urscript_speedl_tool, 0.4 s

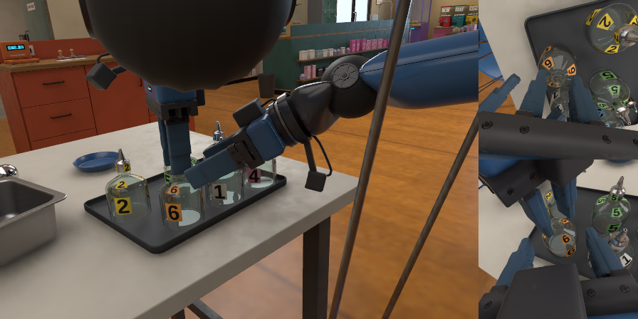R -57 185 490, -85 49 19, 22 0 98, 72. L -100 179 499, 0 100 0, -41 0 91, 32. Base. Camera 282, -2 34 94, 100 5 0

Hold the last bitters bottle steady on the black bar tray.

speedl(in_tool([0.000, 0.000, 0.000, 0.00, 0.00, 0.00]), a=5) # right
rq_move(59) # right
speedl(in_tool([0.000, 0.000, 0.019, 0.00, 0.00, 0.00]), a=5) # left
rq_move(255) # left
set_base([0.000, 0.000, 0.000])
